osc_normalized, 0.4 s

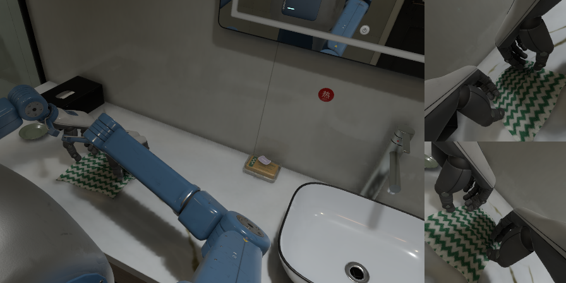R 657 271 46, 1 0 -100, 95 31 1, 30, tips 21 41 177, 30 92 178, 6 92 178, -18 93 172, -39 96 155. L 652 425 47, 0 1 -100, -96 28 0, 36, tips 21 -38 177, 30 -95 178, 5 -95 178, -18 -96 173, -40 -98 155. Camera 52 -279 811, 73 29 -62, 43 -90 9

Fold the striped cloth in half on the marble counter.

[0.003, 0.029, -0.007, 0.000, 0.000, 0.000, 0.56, 0.000, 0.000, 0.000, 0.000, 0.000, 0.000, 0.000, 0.000, 0.000, 0.000, 0.000, 0.000, 0.000, 0.000, 0.000, -0.007, -0.013, -0.010, 0.000, 0.000, 0.000, 0.54, -0.001, -0.009, 0.000, 0.000, 0.007, -0.001, 0.000, 0.007, 0.000, 0.000, 0.011, 0.000, 0.000, 0.014, 0.000]
